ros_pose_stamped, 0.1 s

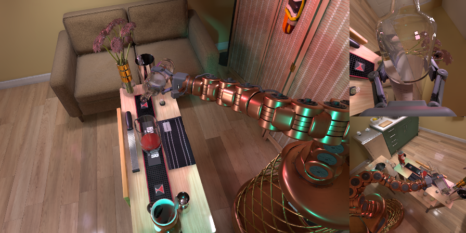R 637 -377 1172, 85 -53 -3, -12 -25 96, 74. Camera 672 321 1780, -9 -62 -78, -98 21 -6
pose: {position: {x: 0.6368, y: -0.3768, z: 1.1721}, orientation: {x: 0.669, y: 0.260, z: 0.420, w: 0.555}}
gripper: {position: 0.0736}

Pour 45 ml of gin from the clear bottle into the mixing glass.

pose: {position: {x: 0.6354, y: -0.3765, z: 1.1740}, orientation: {x: 0.651, y: 0.289, z: 0.395, w: 0.581}}
gripper: {position: 0.0640}
